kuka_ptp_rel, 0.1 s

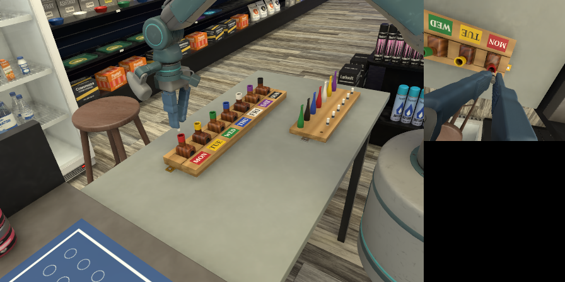R joints -26 48 79 3 53 7, 618 294 128, -2 4 -100, -28 96 5, 7. Torso joints 248. Base. Camera -75 642 559, 69 -47 -55, -60 -80 -8

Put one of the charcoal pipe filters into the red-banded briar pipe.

PTP_REL {A1 0.03, A2 -0.08, A3 0.17, A4 0.00, A5 -0.08, A6 -0.03}
GRIP(0.0)
